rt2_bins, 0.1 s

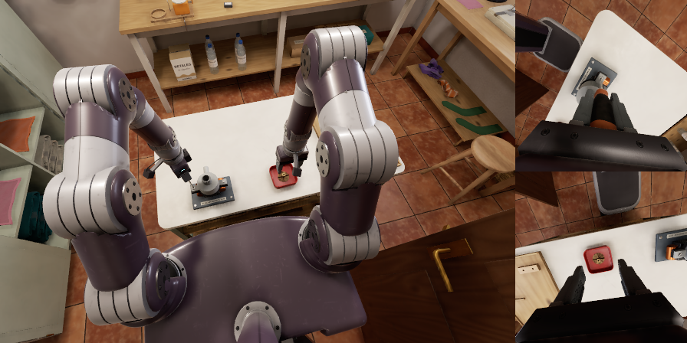R 363 -216 226, 0 0 -100, 0 100 0, 60. L 424 152 222, 0 0 -100, 93 37 0, 30. Base. Head -13 63. Camera 2 -15 970, 44 -11 -89, -23 -97 0

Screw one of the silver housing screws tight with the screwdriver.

0 128 128 128 128 128 128 92 128 128 128 129 127 83 255 128 128 128 128 128
